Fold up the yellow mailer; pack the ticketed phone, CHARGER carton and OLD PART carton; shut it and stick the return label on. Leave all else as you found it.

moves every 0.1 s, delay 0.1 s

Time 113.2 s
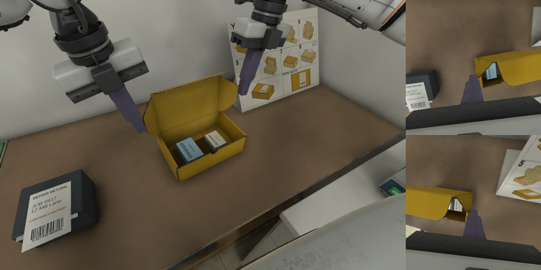C547 R525572355485599492586517549000e592523315 L467572322515599508586483549000e404515263

R484500484 L523500506
R484500488 L519500508
R489500493 L511500506
R498500498 L502500501
R512500505 L489500492
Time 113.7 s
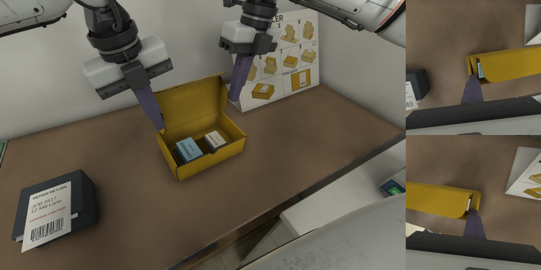C547 R519572350485599492586517549000e591523316 L474572324515599508586483549000e410515267

R524500511 L478500485
R528497516 L472497484500500500500
R524494520 L471494490500499500500e477498483
R508493524498504504500 L477493505502496496500e482499486
R489493524496507507500 L485493521504493493500
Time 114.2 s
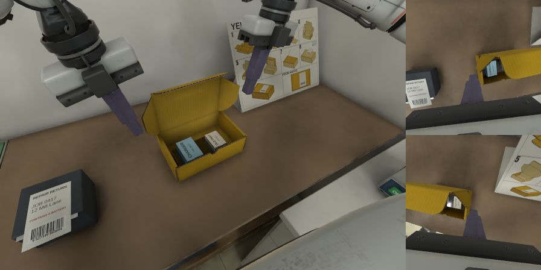C547 R530570359482598490586521547000e593524315 L461570320517598511584479551000e398515259

R475494520497505505500 L494494532503495495500
R469495515 L503495534
R479497508e481493506 L505497521500500500500
L502499507
hold
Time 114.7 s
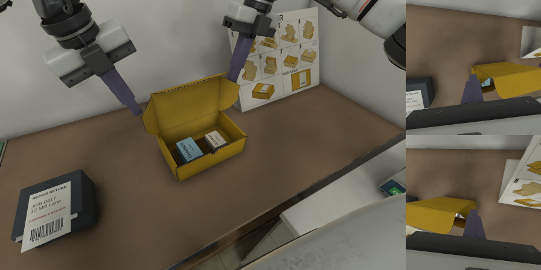C547 R519567366477597488587526542000e583522319 L460568332521597514580474554000e403516262

hold
R495500500 L505500506
R490500498 L510500510
R490501495 L512500507
R492501493 L511500504
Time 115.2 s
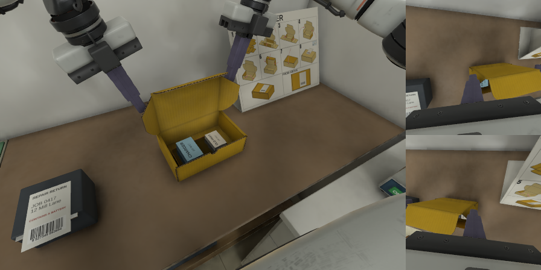C547 R517567365477597489587526542000e582521319 L463567335521597514580474554000e406516264

R493500493 L509500503
R493500494 L508500503
R493500495 L507500504
R494500495 L507500503
R498501492 L508501497
